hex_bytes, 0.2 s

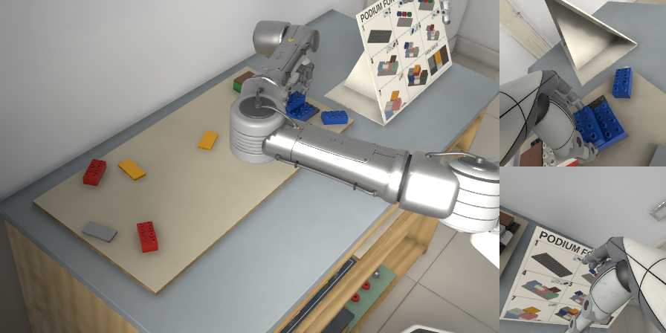R 491 680 1388, 0 100 0, -54 0 84, 104, tips 9 -10 133, 25 112 135, 7 113 135, -11 113 131. L 198 914 1311, 1 100 0, -65 0 -76, 40, tips 12 -11 134, 17 -85 135, 7 -49 68, -12 -47 60. Base. Camera 979, 6 66 75, 100 -9 0

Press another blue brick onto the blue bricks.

80080080080080080000080080080080080080080080080080080080080380E811800800800C39800800800800800800800800800800800800800800800
